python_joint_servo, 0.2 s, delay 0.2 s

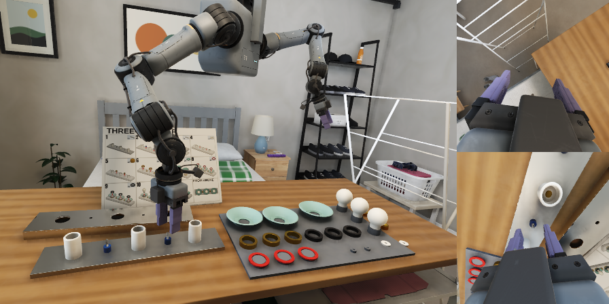R joints -45 40 38 86 -68 -31 151, 115 -615 72, 0 0 -100, -96 27 0, 44. L joints -60 137 28 130 -43 -36 157, 439 298 287, 48 12 -87, -4 -99 -16, 91. Torso joints 732. Base. Camera 486 -1129 446, -37 89 -26, 91 40 8
right.servo_j([-0.793, 0.692, 0.672, 1.502, -1.194, -0.544, 2.627])
right.gripper.move(0.044)
left.servo_j([-1.054, 2.389, 0.488, 2.266, -0.754, -0.629, 2.734])
left.gripper.move(0.091)
torso.move(0.732)
base.move(0.000, 0.000, 0.000)

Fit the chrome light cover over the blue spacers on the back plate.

right.servo_j([-0.835, 0.701, 0.743, 1.577, -1.280, -0.537, 2.701])
left.servo_j([-1.054, 2.389, 0.488, 2.267, -0.754, -0.629, 2.735])
